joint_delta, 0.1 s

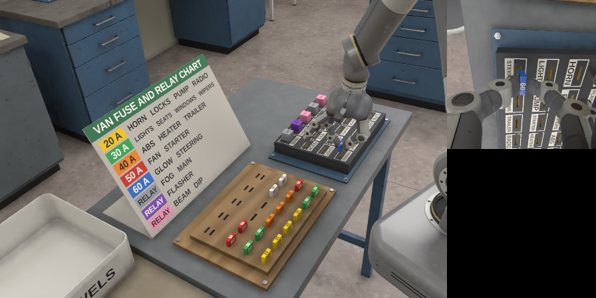R joints 5 15 -15 129 4 38 -59, 469 -117 63, 9 3 -99, 94 33 10, 1, tips 0 -12 175, 30 95 176, 0 12 177, -30 94 176. Torso joints 725. Camera -207 689 799, 69 -43 -58, -58 -81 -9

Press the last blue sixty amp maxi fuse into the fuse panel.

R503508503502509488497499t500532480i500500500m500451465r500500500
